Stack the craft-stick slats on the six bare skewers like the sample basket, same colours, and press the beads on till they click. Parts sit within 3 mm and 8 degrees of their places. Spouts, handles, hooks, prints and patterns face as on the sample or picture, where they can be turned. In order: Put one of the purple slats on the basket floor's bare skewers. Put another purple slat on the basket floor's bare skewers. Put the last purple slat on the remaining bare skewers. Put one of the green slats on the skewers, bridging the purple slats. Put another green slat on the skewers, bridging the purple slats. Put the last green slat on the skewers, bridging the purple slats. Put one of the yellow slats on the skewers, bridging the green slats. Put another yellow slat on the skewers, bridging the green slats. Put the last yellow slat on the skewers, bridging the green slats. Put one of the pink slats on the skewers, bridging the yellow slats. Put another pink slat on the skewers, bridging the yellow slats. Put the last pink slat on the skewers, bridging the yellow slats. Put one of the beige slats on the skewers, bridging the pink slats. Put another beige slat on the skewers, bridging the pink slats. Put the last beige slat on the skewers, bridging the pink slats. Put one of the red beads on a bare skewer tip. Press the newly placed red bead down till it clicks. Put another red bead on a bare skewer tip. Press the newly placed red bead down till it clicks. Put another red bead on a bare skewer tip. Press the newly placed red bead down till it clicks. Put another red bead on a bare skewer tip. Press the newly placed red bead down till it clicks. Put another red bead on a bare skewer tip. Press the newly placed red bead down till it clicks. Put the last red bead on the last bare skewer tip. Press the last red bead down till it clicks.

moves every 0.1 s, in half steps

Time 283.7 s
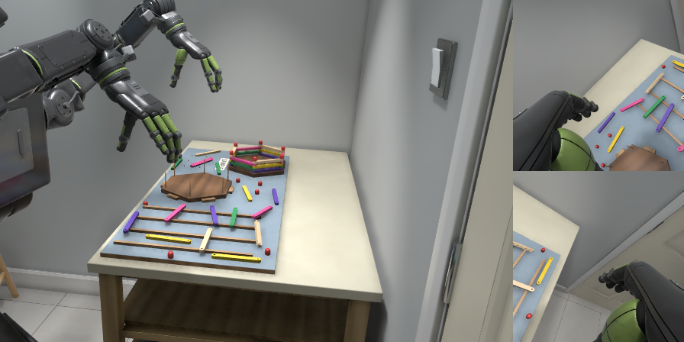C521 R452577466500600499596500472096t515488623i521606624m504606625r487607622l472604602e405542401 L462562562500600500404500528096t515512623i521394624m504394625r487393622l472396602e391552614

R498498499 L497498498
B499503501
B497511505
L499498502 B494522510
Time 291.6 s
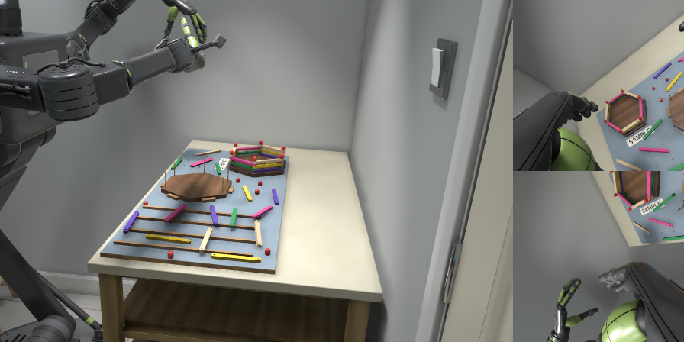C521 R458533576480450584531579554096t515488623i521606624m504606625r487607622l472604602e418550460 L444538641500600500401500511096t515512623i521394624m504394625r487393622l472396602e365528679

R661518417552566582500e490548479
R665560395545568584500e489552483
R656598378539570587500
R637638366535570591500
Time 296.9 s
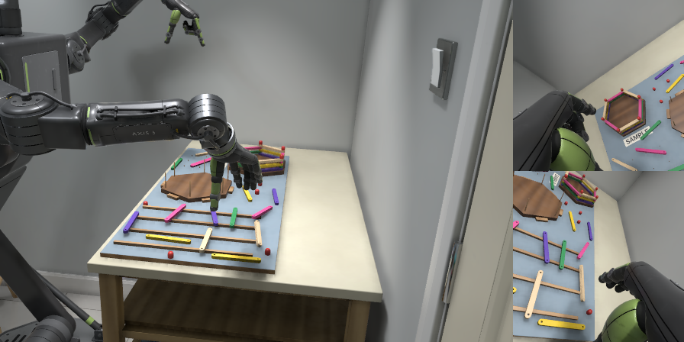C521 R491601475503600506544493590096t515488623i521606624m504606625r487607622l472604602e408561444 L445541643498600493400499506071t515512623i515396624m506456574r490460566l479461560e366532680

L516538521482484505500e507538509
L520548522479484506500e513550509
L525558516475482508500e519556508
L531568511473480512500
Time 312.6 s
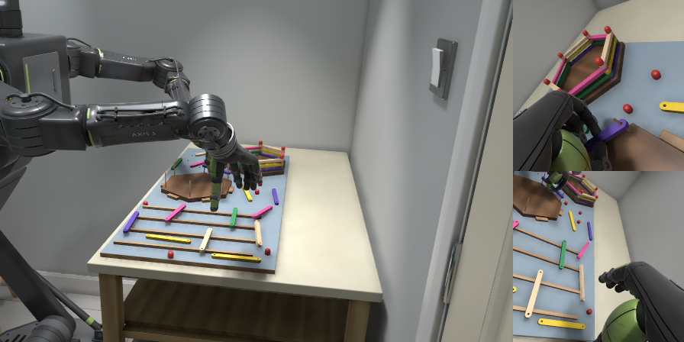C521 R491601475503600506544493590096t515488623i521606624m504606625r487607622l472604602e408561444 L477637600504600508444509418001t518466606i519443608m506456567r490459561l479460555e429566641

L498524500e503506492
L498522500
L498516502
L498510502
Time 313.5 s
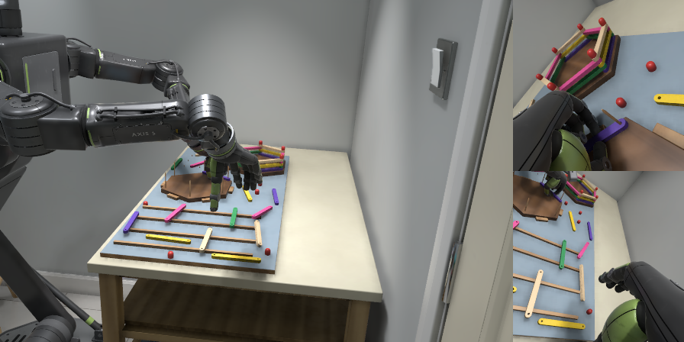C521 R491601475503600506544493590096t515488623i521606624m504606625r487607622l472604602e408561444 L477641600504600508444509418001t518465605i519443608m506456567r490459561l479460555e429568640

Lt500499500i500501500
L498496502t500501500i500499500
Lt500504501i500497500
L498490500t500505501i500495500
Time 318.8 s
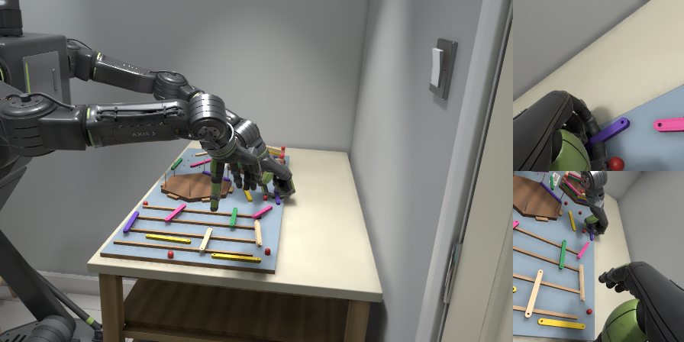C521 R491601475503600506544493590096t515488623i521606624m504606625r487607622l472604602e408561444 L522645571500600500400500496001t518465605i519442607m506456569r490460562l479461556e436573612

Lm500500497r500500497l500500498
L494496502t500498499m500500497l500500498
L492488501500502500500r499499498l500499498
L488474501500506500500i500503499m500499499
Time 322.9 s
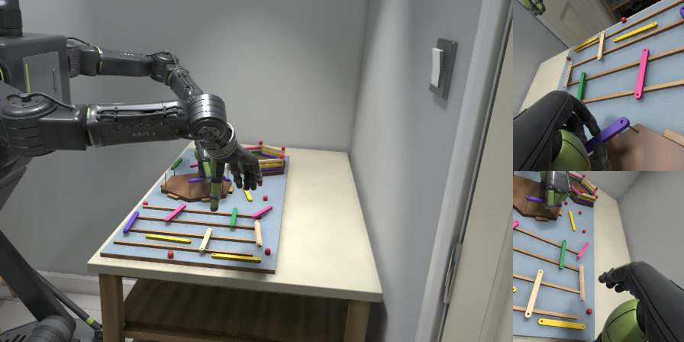C521 R491601475503600506544493590096t515488623i521606624m504606625r487607622l472604602e408561444 L470631563501600501460499592001t518465606i518442608m507456568r490458560l479460554e425562649

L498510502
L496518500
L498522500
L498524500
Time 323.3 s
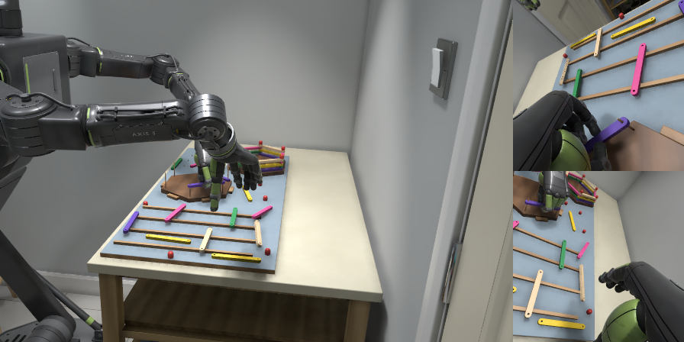C521 R491601475503600506544493590096t515488623i521606624m504606625r487607622l472604602e408561444 L470635563501600501460499592001t518465606i518442608m507456568r490458560l479460554e425564648

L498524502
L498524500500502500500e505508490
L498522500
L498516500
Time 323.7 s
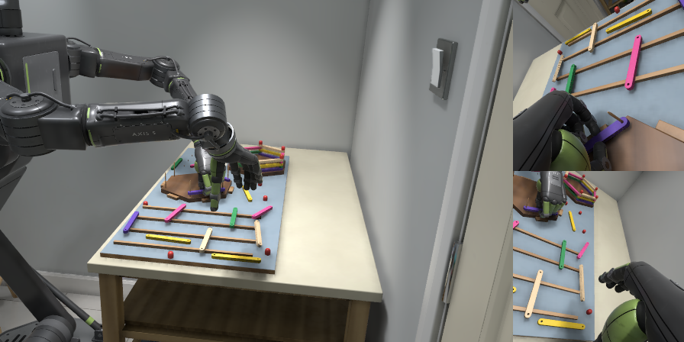C521 R491601475503600506544493590096t515488623i521606624m504606625r487607622l472604602e408561444 L470640563501600501461499592001t518465606i518442608m507456568r490458560l479460554e425566647

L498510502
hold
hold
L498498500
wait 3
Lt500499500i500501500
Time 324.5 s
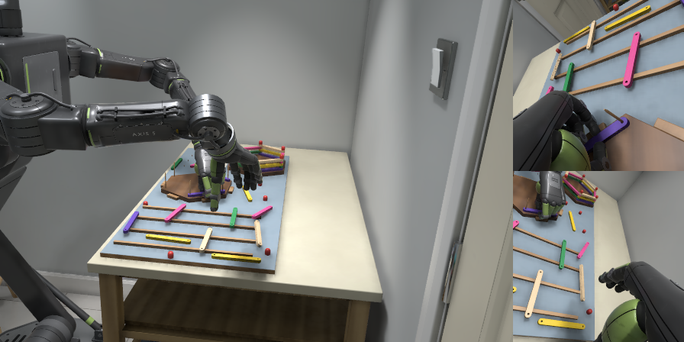C521 R491601475503600506544493590096t515488623i521606624m504606625r487607622l472604602e408561444 L470641563501600501461499592001t518465606i518442608m507456568r490458560l479460554e425567647

L498496502t501500500i500501500
L498494502t500502500i500498500
L498492500t500504500i500496500
L498488500
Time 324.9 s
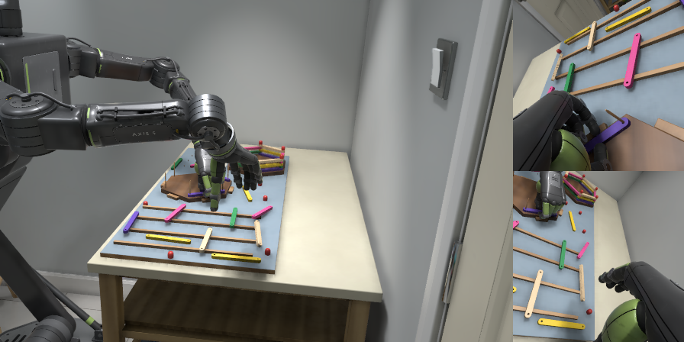C521 R491601475503600506544493590096t515488623i521606624m504606625r487607622l472604602e408561444 L470641563501600501461499592006t518468606i518439608m507456568r490458560l479460554e425567647

L498482500i500497500m500500501r500500501l500500501
L498468502m500501503r500500502l500500502
L496454500500498500500m500501505l500500503
L491448493500494500500r500500502l500500502
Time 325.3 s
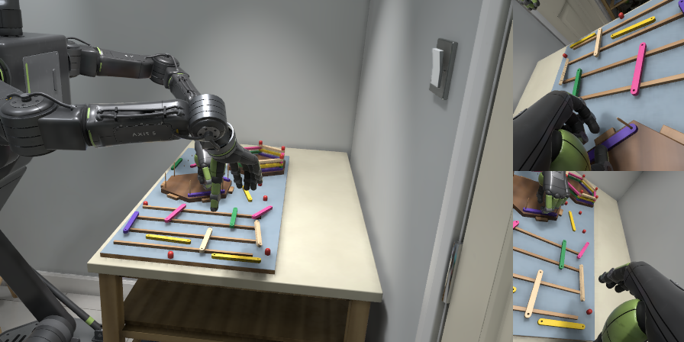C521 R491601475503600506544493590096t515488623i521606624m504606625r487607622l472604602e408561444 L470633563501600501460500592007t518470606i518437608m507457572r490458562l478460557e425564648

L483448485502490498500m500500503r500500502l500500502
L472454470502480498500r500500502
L459460457502470498500i500499500r500500502
L454468450502466496500l500501501e521490468
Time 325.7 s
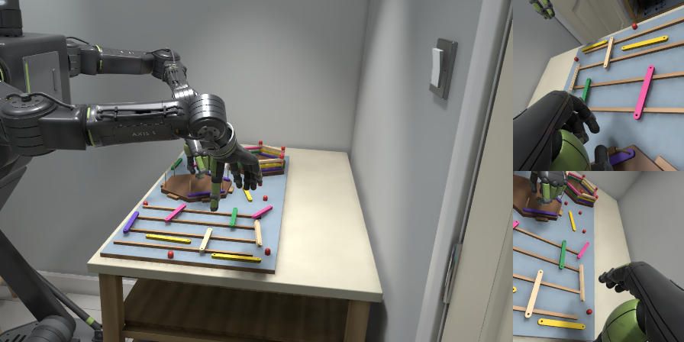C521 R491601475503600506544493590096t515488623i521606624m504606625r487607622l472604602e408561444 L463624556502600503445499584008t518470606i518437608m507457574r490458564l478460558e426560647

L452474446502464496500m500500501r500501501e525496458
L452482446502462496500r500501501e528508446
L454488446502462496500l501500501e531512434
L454494446502462496500r500501501l501500501e532514422
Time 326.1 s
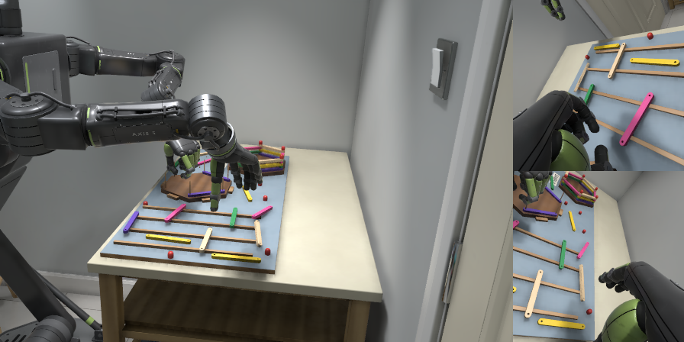C521 R491602475503600506544493590096t515488623i521606624m504606625r487607622l472604602e408561444 L454621544504600506425499566008t518470606i518436608m507457574r490459565l478461559e432560636

L452498446502462496500e531514414
L452500446502462498500
L452506448504464498500
L454512448504464498500
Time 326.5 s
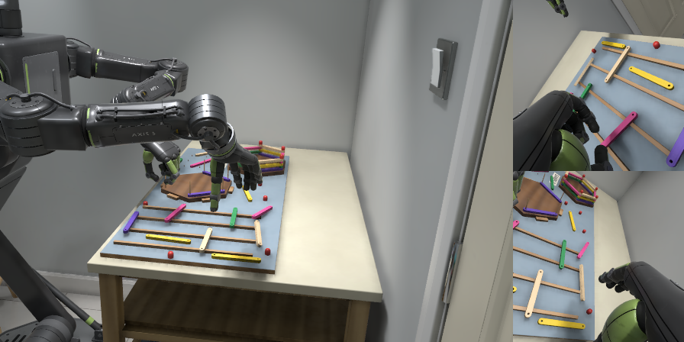C521 R491601475503600506544493590096t515488623i521606624m504606625r487607622l472604602e408561444 L445621534504600509411500546008t518470606i518436608m507457574r490460566l479461560e437564617

L454520448504462498500
L454528448504462498500
L456536450506464498500
L459542455504468498500
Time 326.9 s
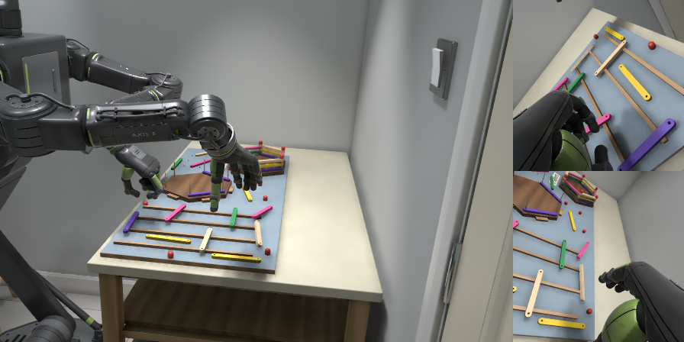C521 R491602475503600506544493590096t515488623i521606624m504606625r487607622l472604602e408561444 L435629521502599514401500517008t518470606i518436608m507457574r490460566l479461560e436572594

L465542461502472498500e468560427
L474538474502480500500e467564455
L483534485502488500500e472556476
L492522495e483534491
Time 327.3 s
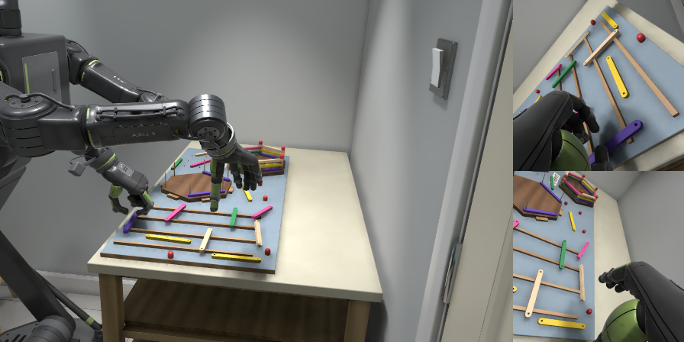C521 R491602475503600506544493590096t515488623i521606624m504606625r487607622l472604602e408561444 L430637516500599516400500504008t518470606i518436608m507457574r490460566l479461560e430584582

L496514502
hold
hold
hold
L500506502
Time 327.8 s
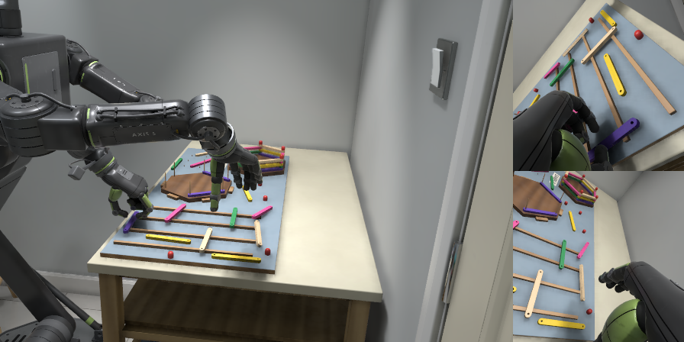C521 R491601475503600506544493590096t515488623i521606624m504606625r487607622l472604602e408561444 L430638516501599516400500504008t518470606i518436608m507457574r490460566l479461560e429586582

L502516504e492520505
L500518504500498500500e488528505
L498516502e490522503
L498512502e494514502
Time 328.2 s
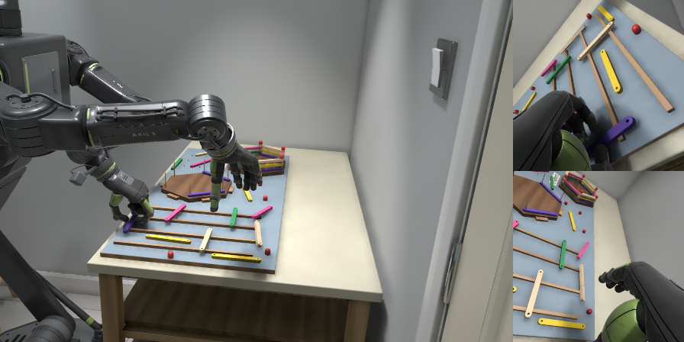C521 R491602475503600506544493590096t515488623i521606624m504606625r487607622l472604602e408561444 L430642516500599516400500503008t518470606i518436608m507457574r490460566l479461560e427591583

L498508502
hold
hold
Lt500495500i500505500
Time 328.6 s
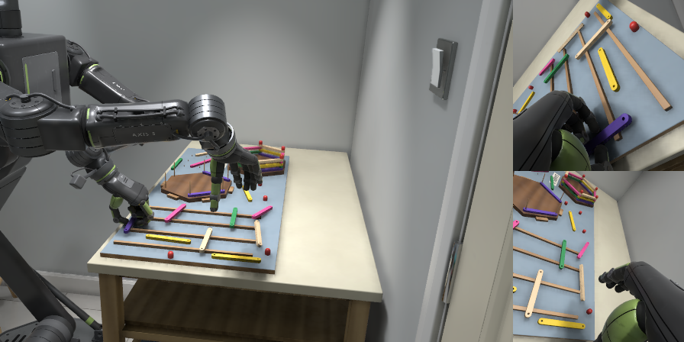C521 R491601475503600506544493590096t515488623i521606624m504606625r487607622l472604602e408561444 L430643516500599516400500503008t518470606i518436608m507457574r490460566l479461560e426592583

hold
Li500505500
Li501505500
Lt500502499i500501499
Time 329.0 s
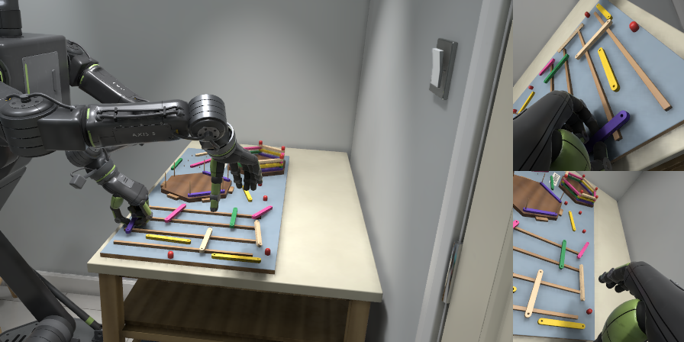C521 R491601475503600506544493590096t515488623i521606624m504606625r487607622l472604602e408561444 L430643516500599516400500503002t518465606i518441608m507457574r490460566l479461560e426592583

Lt500500498i500503498m500500498r500499498l500500498
Lt500499498m500500497r500500497
Lt500496499i500503499m500500497l501500497
Lm500500497r500500497
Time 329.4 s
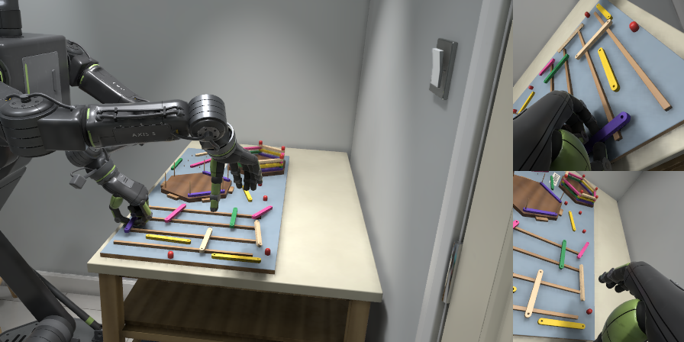C521 R491601475503600506544493590096t515488623i521606624m504606625r487607622l472604602e408561444 L430643516500599516400500503001t518466605i518442607m507457572r490460564l479461558e426592583

Li500503499m500500497r500500497l501500498
Li501504499m500500497l500500498
Lm500500497r500500497l500500498
L500492502t501497499m500500497l500500498
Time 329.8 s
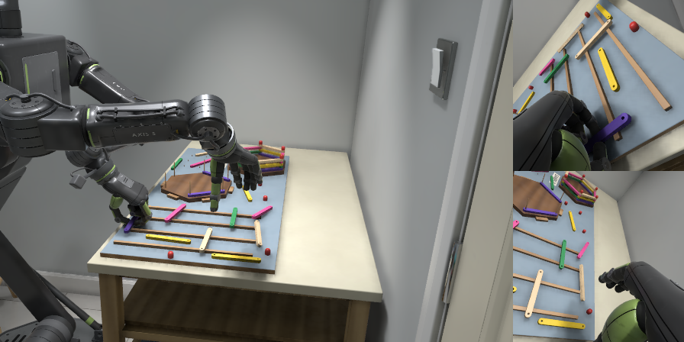C521 R491601475503600506544493590096t515488623i521606624m504606625r487607622l472604602e408561444 L430643516500599516400500503001t517466606i519443608m507457568r490460561l479461555e426592583

L500484504m500500497r500499498l500499498
L503472512
L508460523498502500500
L515454543t500496498i500504498m500499499r499499499l500499499e523474542
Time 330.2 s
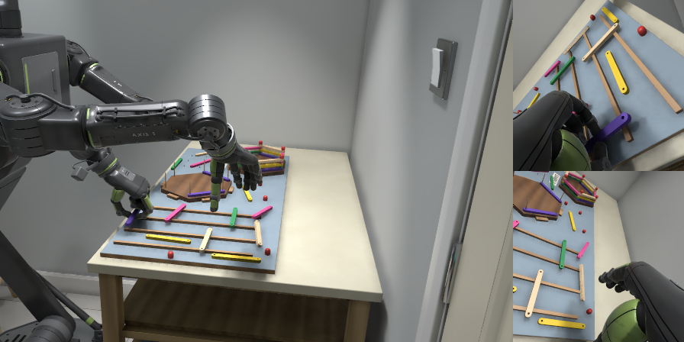C521 R491602475503600506544493590096t515488623i521606624m504606625r487607622l472604602e408561444 L431639517501599515400500503001t518466606i519443608m507457566r490459559l479460553e428590586

L521452564500502500500e536448557
L524454576500502500500e541424567
L524460580e536420575
L522466582502502500500e526426578
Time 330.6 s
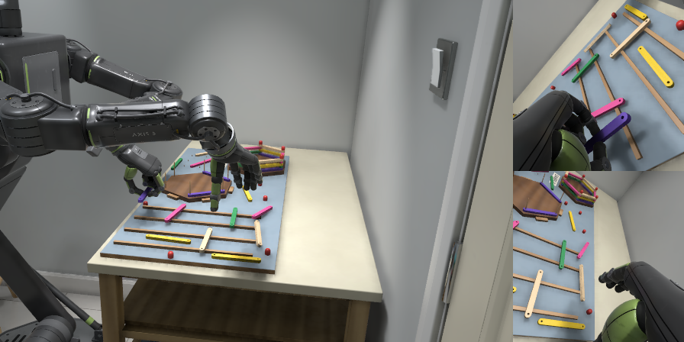C521 R491601475503600506544493590096t515488623i521606624m504606625r487607622l472604602e408561444 L436629533501599514400500505001t518465606i518443608m507456565r490459558l478459553e436576600

L517470586502504500500e516428580
L515474589e505444591
L513480591500502502500e492464598
L511488593500502502500e482478603
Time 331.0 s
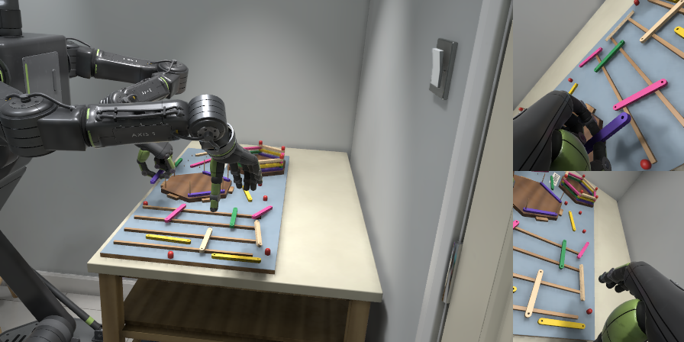C521 R491601475503600506544493590096t515488623i521606624m504606625r487607622l472604602e408561444 L440624551501599515400500507001t518465606i518443608m507456565r490459558l478459553e437564619

L508492597500504500500e471480606
L506498599e461484607
L506502599500502500500e451484608
L503508593e442500602
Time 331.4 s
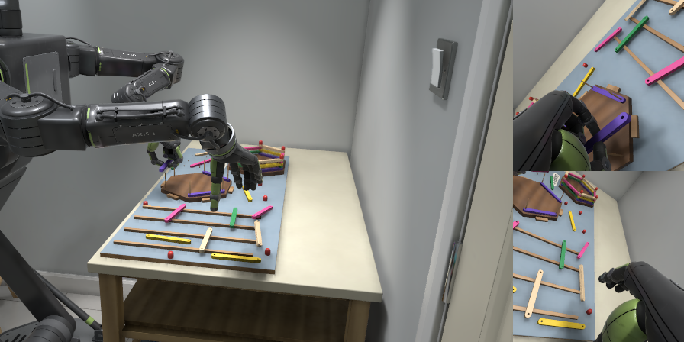C521 R491601475503600506544493590096t515488623i521606624m504606625r487607622l472604602e408561444 L442623572501599515400500510001t518465606i518443608m507456565r490459558l478459553e429560642

L500514580502502500500
L499516558
L499516536
L499510516
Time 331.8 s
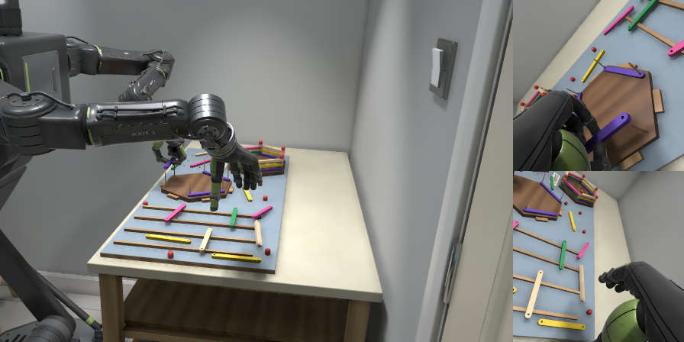C521 R491601475503600506544493590096t515488623i521606624m504606625r487607622l472604602e408561444 L442627586501599515401500511001t518465606i518443608m507456565r490459558l478459553e419562656

L498506504
L498502500
hold
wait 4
L498498498
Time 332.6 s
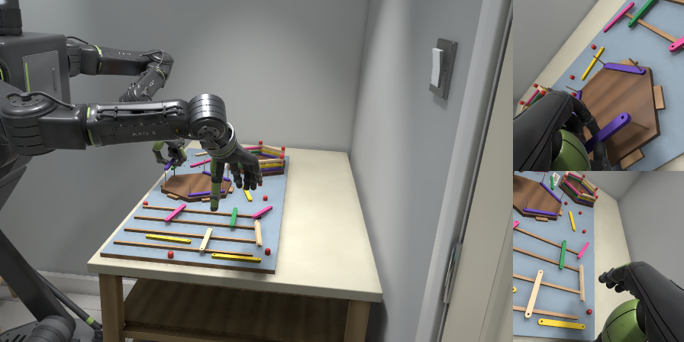C521 R491601475503600506544493590096t515488623i521606624m504606625r487607622l472604602e408561444 L442628586501599516401500511001t518465606i518443608m507456565r490459558l478459553e419562657

hold
hold
hold
L496504502498502494500
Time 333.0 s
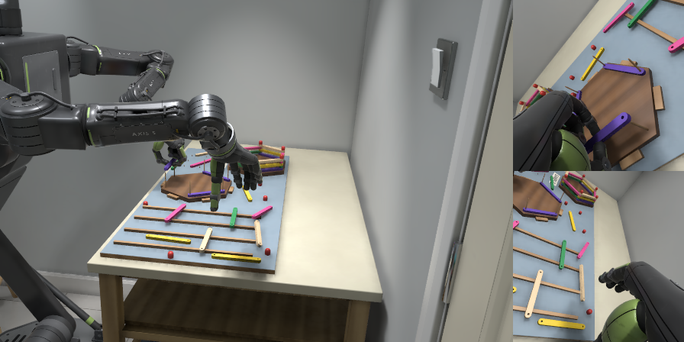C521 R491601475503600506544493590096t515488623i521606624m504606625r487607622l472604602e408561444 L442628586502599515401500511001t518465606i518443608m507456565r490459558l478459553e419562656

L494506502497502490500
L494506502497500492500
L496504500t501497499r500499499
L498504500
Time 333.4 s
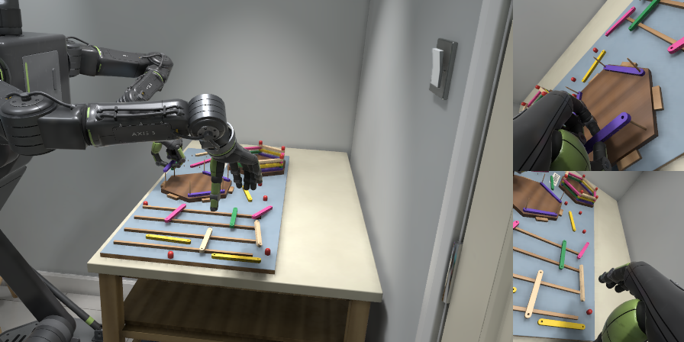C521 R491601475503600506544493590096t515488623i521606624m504606625r487607622l472604602e408561444 L442629586507599514401505511001t518465606i518443608m507456565r490458558l478459553e418564657

L498506500
L498506500
L498506500
hold
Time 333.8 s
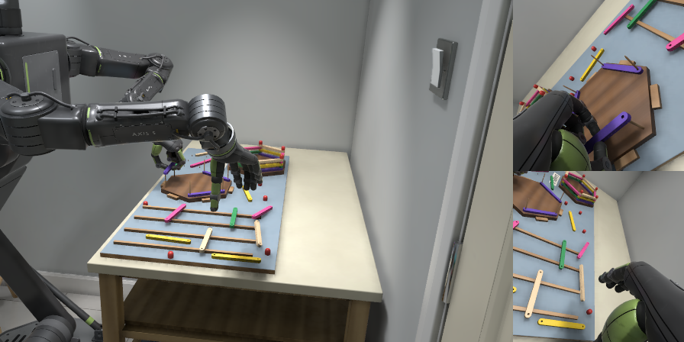C521 R491601475503600506544493590096t515488623i521606624m504606625r487607622l472604602e408561444 L442631586506599514401505511001t518465606i518443608m507456565r490458557l478459552e418565657

hold
hold
L498504502502502500500
L498510502504504502500
L498516500
